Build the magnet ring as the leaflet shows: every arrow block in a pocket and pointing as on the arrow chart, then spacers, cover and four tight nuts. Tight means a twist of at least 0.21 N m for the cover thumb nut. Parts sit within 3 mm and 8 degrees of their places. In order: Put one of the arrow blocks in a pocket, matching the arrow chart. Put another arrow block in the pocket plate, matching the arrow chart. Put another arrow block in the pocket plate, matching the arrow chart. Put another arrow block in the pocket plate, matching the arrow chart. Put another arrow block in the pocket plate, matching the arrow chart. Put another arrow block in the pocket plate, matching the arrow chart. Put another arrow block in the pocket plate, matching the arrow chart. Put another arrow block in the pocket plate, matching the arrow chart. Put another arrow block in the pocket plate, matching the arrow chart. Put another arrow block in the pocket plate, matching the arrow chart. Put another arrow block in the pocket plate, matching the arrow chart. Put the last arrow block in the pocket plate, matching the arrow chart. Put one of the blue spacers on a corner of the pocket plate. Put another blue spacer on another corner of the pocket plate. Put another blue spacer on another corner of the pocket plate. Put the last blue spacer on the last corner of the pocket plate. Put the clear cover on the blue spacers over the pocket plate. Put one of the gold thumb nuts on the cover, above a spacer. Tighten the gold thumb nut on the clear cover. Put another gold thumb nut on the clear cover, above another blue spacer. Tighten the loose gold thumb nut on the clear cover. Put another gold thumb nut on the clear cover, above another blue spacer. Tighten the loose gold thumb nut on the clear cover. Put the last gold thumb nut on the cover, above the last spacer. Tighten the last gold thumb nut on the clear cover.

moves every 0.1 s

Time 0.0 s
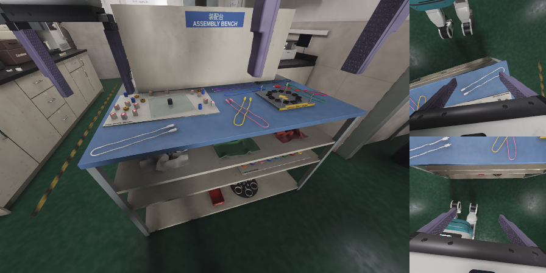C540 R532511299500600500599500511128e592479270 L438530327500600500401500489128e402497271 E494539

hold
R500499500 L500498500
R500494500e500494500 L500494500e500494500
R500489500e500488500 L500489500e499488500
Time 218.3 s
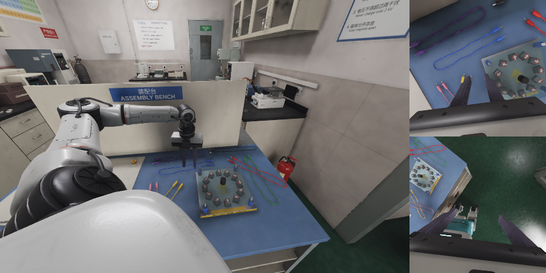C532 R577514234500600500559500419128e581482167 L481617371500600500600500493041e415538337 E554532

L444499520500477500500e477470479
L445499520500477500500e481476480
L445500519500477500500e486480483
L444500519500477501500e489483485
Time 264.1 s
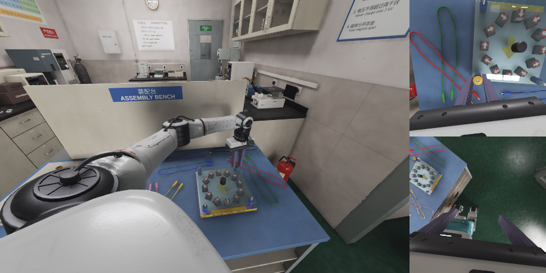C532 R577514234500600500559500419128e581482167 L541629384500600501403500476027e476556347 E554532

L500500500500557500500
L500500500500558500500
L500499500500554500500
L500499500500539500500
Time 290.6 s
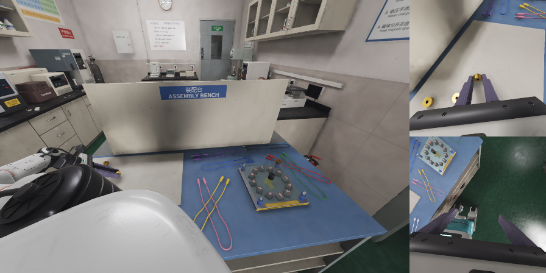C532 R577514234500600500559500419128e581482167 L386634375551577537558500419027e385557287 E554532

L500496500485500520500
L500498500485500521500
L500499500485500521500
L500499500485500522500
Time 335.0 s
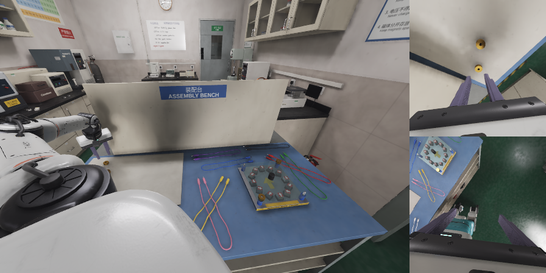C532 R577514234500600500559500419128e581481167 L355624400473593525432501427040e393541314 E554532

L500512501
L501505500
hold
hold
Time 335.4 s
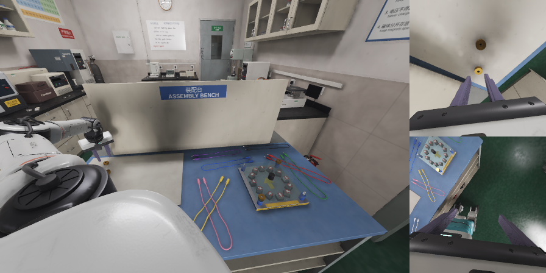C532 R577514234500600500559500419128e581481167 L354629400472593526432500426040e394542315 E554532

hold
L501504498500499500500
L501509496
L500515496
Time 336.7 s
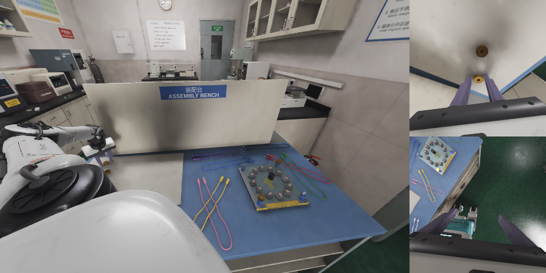C532 R577514234500600500559500419128e581481167 L355638399472593525434500425032e395545316 E554532

hold
hold
hold
L500492500
L501482500
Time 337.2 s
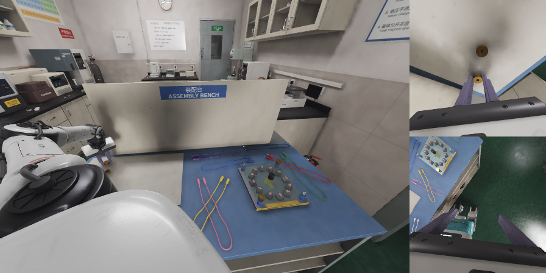C532 R577514234500600500559500419128e581481167 L355637399472593525434500425027e395545316 E554532

L503467499e492486488
L509456499500501500500e491481485
L524459497500502500500e491478485
L540469497500502500500e493481486
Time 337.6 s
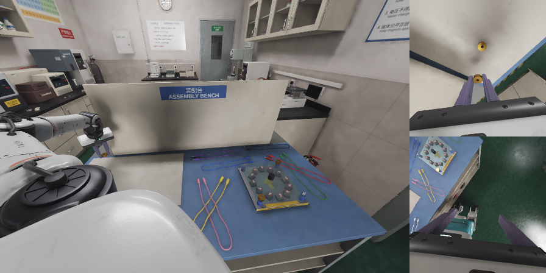C532 R577514234500600500559500419128e581482167 L360621398473593526432500426027e391537310 E554532

L552483497500502500500e496486490
L559495496500503500500e499489496
L563500495500504500500e501494501
L563500495499503499500e503497505
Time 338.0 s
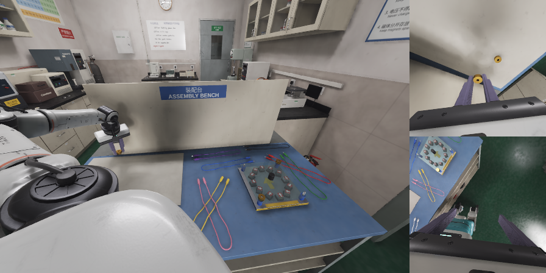C532 R577514234500600500559500419128e581481167 L385616397473592527429500429027e390532307 E554532

L563501495499503499500e505499509
L563501495500503499500e508502515
L563500495500503500500
L562500495499504500500
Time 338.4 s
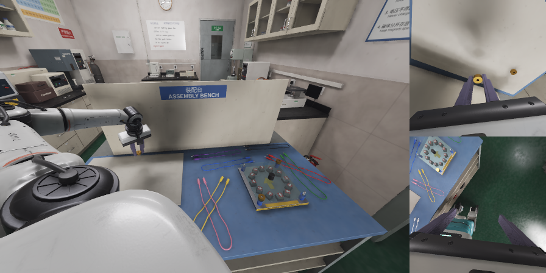C532 R577514234500600500559500419128e581481167 L413616395474592529426500432027e394532313 E554532

L562501495499504499500
L562501496500503499500
L562500496500503500500
L563500495500503500500
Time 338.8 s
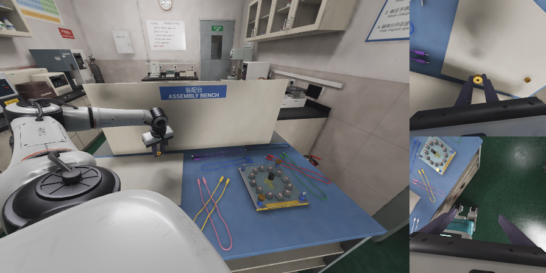C532 R577514234500600500559500419128e581481167 L440616393476592529423500436027e402535325 E554532

L563500495500503499500
L561500496500504499500
L561500496500504500500
L562500495500503500500
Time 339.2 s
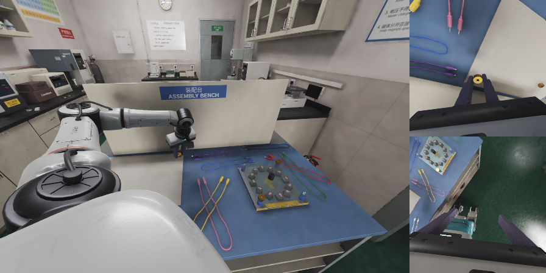C532 R577514234500600500559500419128e581481167 L468616391478593530420500440027e416541338 E554532

L563500495500503500500
L562500496500503500500e548509522
L562500495501504499500e551508518
L562499496501504499500e552507514
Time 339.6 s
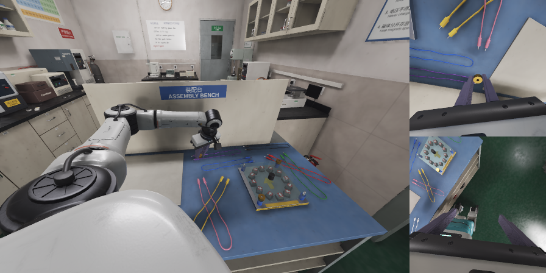C532 R577514234500600500559500419128e581481167 L495616388479593532417500444027e438546347 E554532

L562501495500503500500e555508510
L562499495500503499500
L562500495501504499500
L562499496501504499500
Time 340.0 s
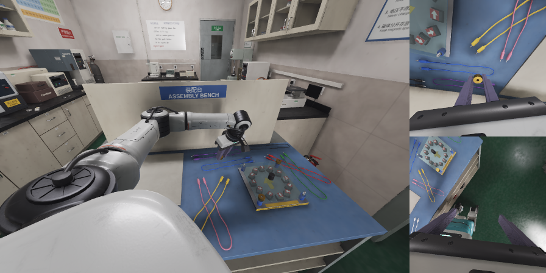C532 R577514234500600500559500419128e581481167 L523616386480593532414500448027e462549350 E554532

L561499496501503500500
L558501496501503499500
L547505496501503499500
L533509498500503499500
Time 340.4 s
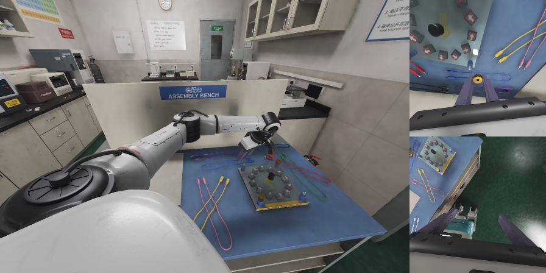C532 R577514234500600500559500419128e580481167 L547617384481593533412500452027e487550345 E554532

L517512500
L506513501
L501509501
hold
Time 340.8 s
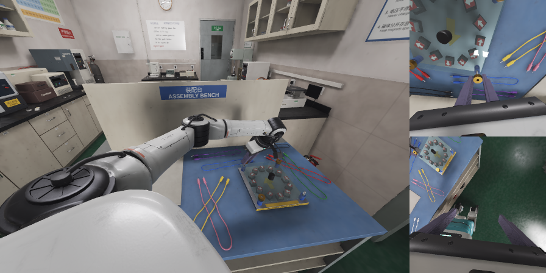C532 R577514234500600500559500419128e581481167 L552622384483593533412500453027e492552343 E554532

hold
hold
L499502501500499501500
L499505503
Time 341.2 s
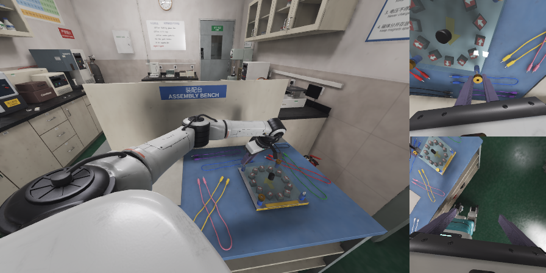C532 R577514234500600500559500419128e581481167 L552622385482593533412500452027e492552342 E554532

L499507503
L499507501
L500508500
L500508500
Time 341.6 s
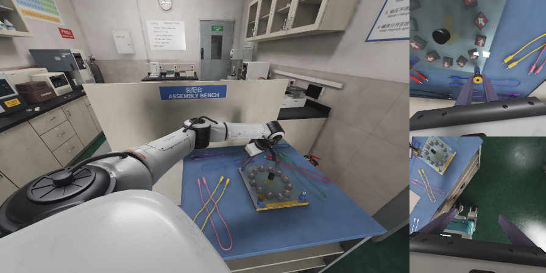C532 R577514234500600500559500419128e581481167 L552626385482593533412500452027e492554342 E554532

hold
L499501500
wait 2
L499500500500500501520
hold
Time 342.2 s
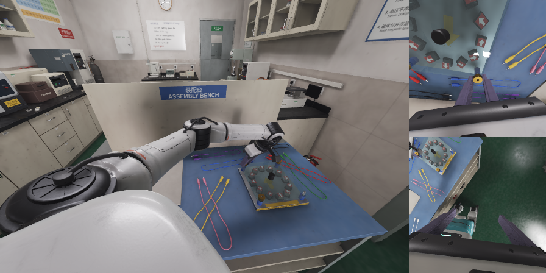C532 R577514234500600500559500419128e581481167 L552627385482593533412500452027e493554342 E554532

hold
hold
L500500500500500500500
hold
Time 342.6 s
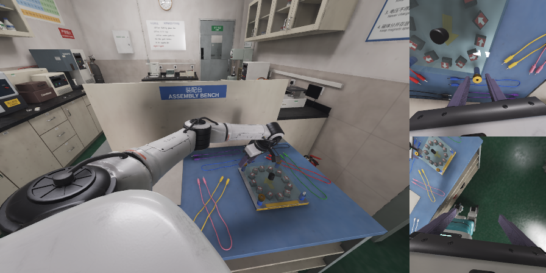C532 R577514234500600500559500419128e581481167 L552627385481592533412500452047e493554342 E554532

L501501500497500498500
L501504500491500495500
L501505500486500492500
L500504500485500492500
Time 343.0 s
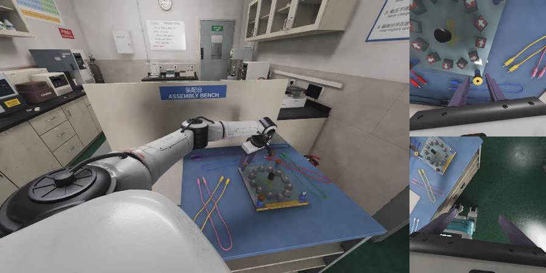C532 R577514234500600500559500419128e581481167 L552628385489598519412500452047e491555342 E554532

L500503500485500492500
L501503499485500492500
L500503500489500493500
hold
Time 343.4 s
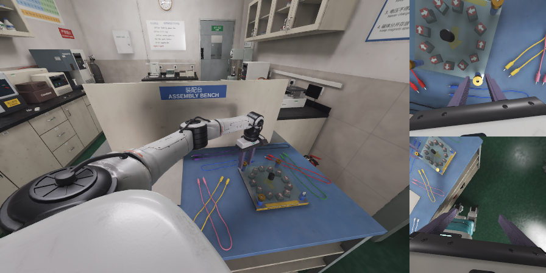C532 R577514234500600500559500419128e581481167 L552629385500600500412500452047e490555343 E554532

hold
hold
L500500500
L500500500500487500491
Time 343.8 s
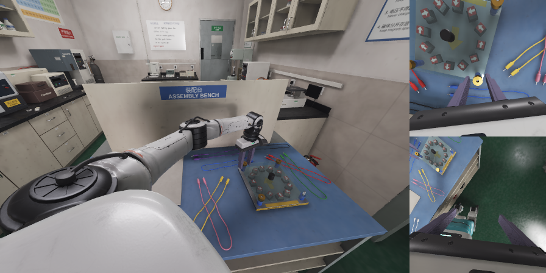C532 R577514234500600500559500419128e581481167 L552629385500600501413500450047e490555343 E554532

L500500500500465500500
L500500500500450500500
L500500500500445500500
L500500500500445500500
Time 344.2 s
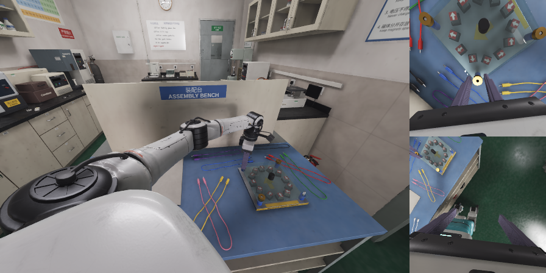C532 R577514234500600500559500419128e581481167 L552629385500600500471500404038e490555342 E554532

L500500500500445500500
L500500500500445500500
L500500500500445500500
L500500500501445500500
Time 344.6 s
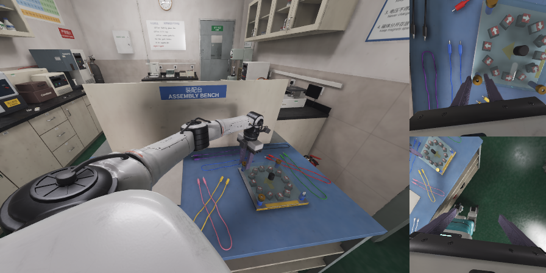C532 R577514234500600500559500419128e581481167 L552629385499600500552500414038e491556342 E554532

L500500500501445500500
L500500500500445500500
L500499500500445499500
L500499500501446500500
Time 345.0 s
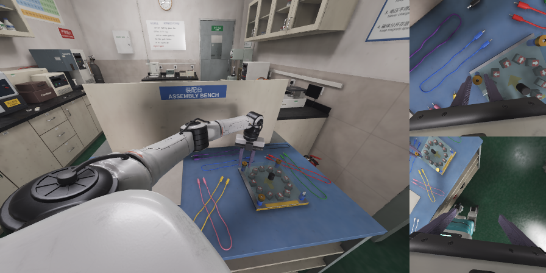C532 R577514234500600500559500419128e581481167 L552629385500600500596500471038e491556342 E554532

L499500501501446500500
L500500500500445500500
L500500500500445500500
L501500500500445500500
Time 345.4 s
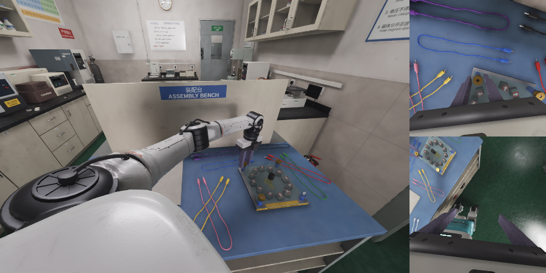C532 R577514234500600500559500419128e581481167 L552629385500600500580500560038e491557342 E554532

L500500500500445500500
L499500500500445500500
L500500500501445500500
L500500500500458500462
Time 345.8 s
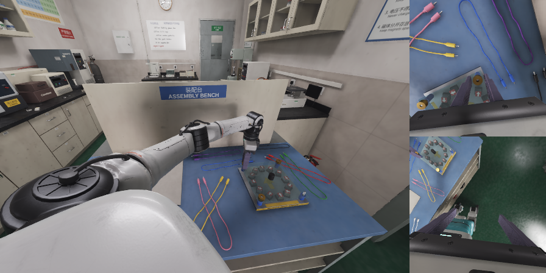C532 R577514234500600500559500419128e581481167 L552629385500600500510500599038e491558342 E554532

L500500500500480500500
hold
hold
hold
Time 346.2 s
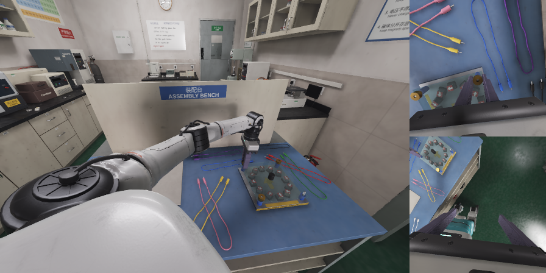C532 R577514234500600500559500419128e581481167 L552629385500600500501500600027e491558342 E554532

hold
L500500500500512500500
L500500500500535500500
L500500500500550500500
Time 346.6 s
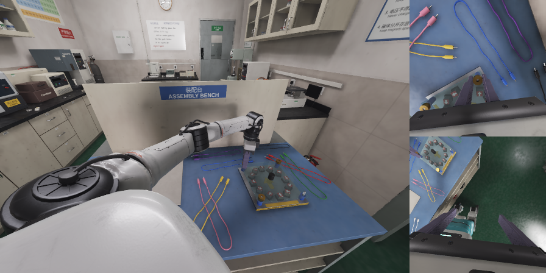C532 R577514234500600500559500419128e581481167 L552629385500600500535500594027e491557342 E554532

L500500500500554500500
L500500500499554500500
L500500500500554501500
L500500500500555501500
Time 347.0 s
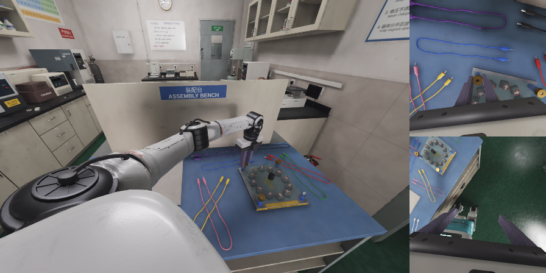C532 R577514234500600500559500419128e581481167 L552629385500600500588500547027e491557342 E554532

L500500500500555500500
L500500500500554500500
L500500500500554500500
L500500500499555500500
